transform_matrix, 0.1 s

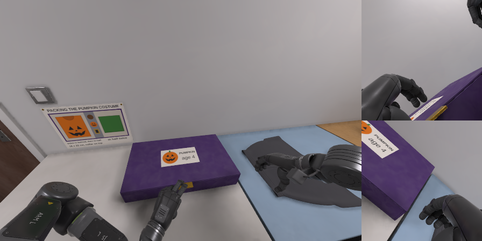R 394 -280 991, 0 0 -100, 94 34 0, 68, tips 15 6 124, 21 88 125, 4 88 126, -13 89 122, -28 91 109. L 351 35 903, 75 -29 -59, -56 21 -80, 50, tips 15 -14 124, 24 -80 125, 6 -80 126, -10 -40 66, -21 -39 59. Base. Head 6 30. Camera 101 8 1406, 84 9 -53, 10 -99 0
right matrix: -0.338 0.941 -0.004 0.394 0.941 0.338 -0.002 -0.280 0.000 -0.004 -1.000 0.991; gripper: 0.068; thumb: 0.015 0.006 0.124; index: 0.021 0.088 0.125; middle: 0.004 0.088 0.126; ring: -0.013 0.089 0.122; little: -0.028 0.091 0.109
left matrix: -0.359 -0.557 0.749 0.351 -0.933 0.206 -0.294 0.035 0.010 -0.805 -0.593 0.903; gripper: 0.050; thumb: 0.015 -0.014 0.124; index: 0.024 -0.080 0.125; middle: 0.006 -0.080 0.126; ring: -0.010 -0.040 0.066; little: -0.021 -0.039 0.059
base: 0.000 0.000 0.000
head: 0.104 0.522

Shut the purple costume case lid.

right matrix: -0.338 0.941 -0.005 0.395 0.941 0.338 -0.002 -0.280 -0.001 -0.005 -1.000 0.991; thumb: 0.015 0.006 0.125; ring: -0.013 0.088 0.122
left matrix: -0.358 -0.578 0.733 0.351 -0.934 0.216 -0.286 0.034 0.007 -0.787 -0.617 0.908; gripper: 0.070; thumb: 0.015 -0.004 0.124; index: 0.024 -0.090 0.125; middle: 0.006 -0.090 0.126
